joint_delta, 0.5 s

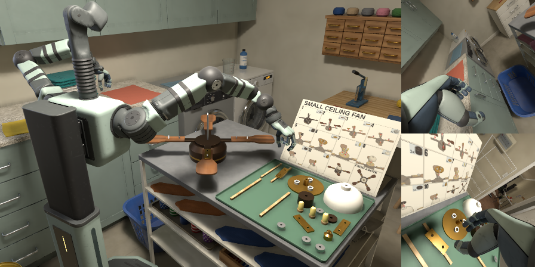R joints 128 31 -5 64 56 -25 27, 486 -609 143, 1 -1 -100, -13 -99 0, 30, tips 13 19 104, 20 61 105, 5 61 106, -8 34 56. L joints 170 62 44 123 79 -9 -28, 425 329 283, 0 0 -100, -99 -17 0, 48, tips 13 -9 104, 17 -70 106, 4 -70 105, -10 -71 103. Torso joints 728. Base. Camera -633 -878 712, 78 47 -42, 51 -86 -1

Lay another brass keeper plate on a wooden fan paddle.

R407521532486457544552499t500500500i500500499m500500500r500500500 L500501500500500500499501t500500500i501500499m500499501r500500500 B500500500
